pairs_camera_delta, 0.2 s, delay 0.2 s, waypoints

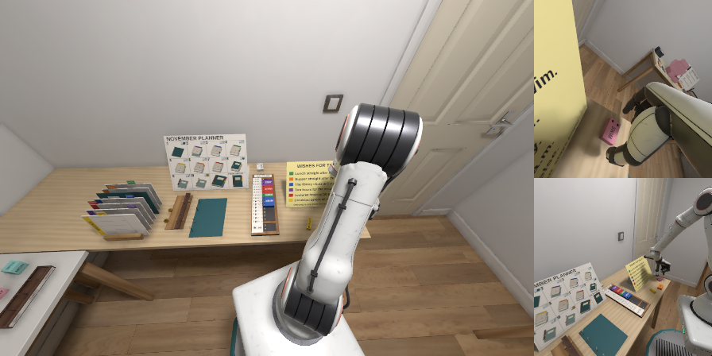R 416 171 839, -2 80 59, 99 10 -9, 60, tips 21 11 177, 21 122 179, 9 62 106, -14 57 94, -31 55 84. Base. Camera 782, 0 -69 -73

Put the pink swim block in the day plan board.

position x=-1 y=-1 z=+1 rotation rx=+0.3 ry=-0.1 rz=-0.5 grip=+1 thumb thumb_x=-1 thumb_y=-1 thumb_z=+0 index index_x=+0 index_y=+0 index_z=+0 middle middle_x=+0 middle_y=+0 middle_z=+0 ring ring_x=+0 ring_y=+0 ring_z=-1 little little_x=+0 little_y=+0 little_z=+0 | base forward=+0 left=+0 turn_left=+0.0
